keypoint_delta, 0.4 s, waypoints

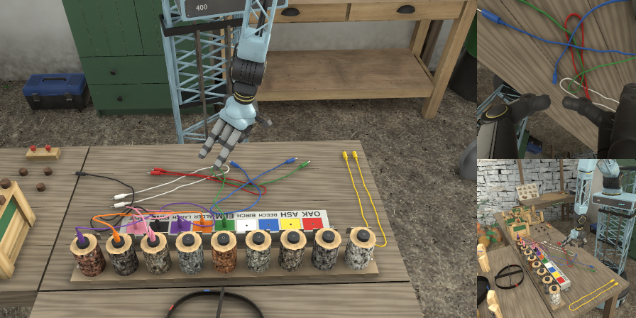R -21 853 976, -15 99 3, -63 -8 -77, 19, tips 0 -22 158, 30 121 160, 0 20 160, -30 119 162. Camera 1751, -1 69 73, 100 1 0

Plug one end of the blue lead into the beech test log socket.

R500562498497499498501500506t500501500i500503498m500499500r500505496
